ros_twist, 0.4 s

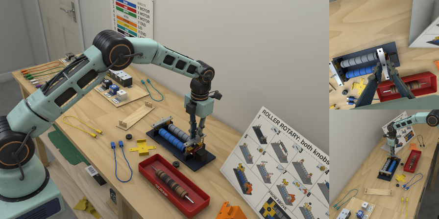R 653 -75 108, 0 0 -100, 3 -100 0, 17. Base. Camera -72 -739 888, 54 63 -56, 77 -64 2

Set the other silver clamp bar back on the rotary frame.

twist: {linear: {x: 0.000, y: 0.000, z: -0.044}, angular: {x: 0.00, y: 0.00, z: 0.00}}
gripper: {position: 0.000}
cmd_vel: {linear: {x: 0.000, y: 0.000}, angular: {z: 0.000}}
